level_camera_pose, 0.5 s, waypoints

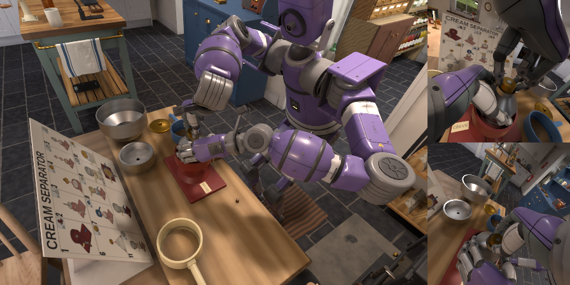R -46 454 528, 0 100 1, -39 -1 92, 23, tips 15 28 124, 24 65 125, 6 66 125, -10 42 56. L -43 506 524, -43 62 66, 84 1 54, 83, tips 15 3 125, 22 -94 126, 4 -96 126, -12 -92 121. Base. Camera 667, 3 69 73, 100 -4 0
R489613382500600501461499592023t500500500i500500500m500500500r500500500 L489626381457562566584501554083t500500500i500500500m500500500r500500500 B500500500

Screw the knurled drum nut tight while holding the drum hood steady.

R488614382500600501423500564028t500497500i500503500m500503500r500500501 L489627381458562566584500554068t499482502i498508500m500506500r501505500
